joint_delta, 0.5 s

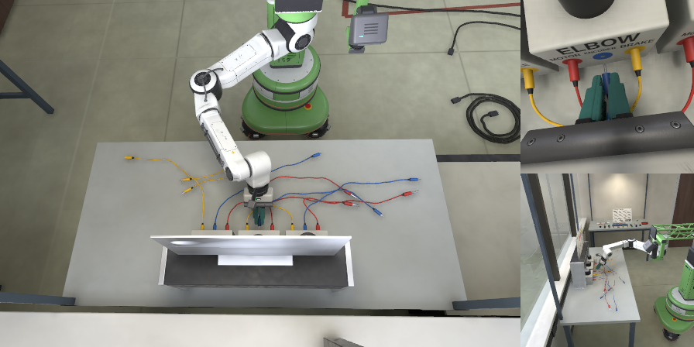R joints 62 86 -90 89 -113 59 33, 948 -136 57, 57 -1 -82, -1 -100 0, 10. Torso joints 294. Base. Camera 1250 -87 1181, -39 -4 -92, 0 100 -4

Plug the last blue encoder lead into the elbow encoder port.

R482499503469505497487490 B500500500
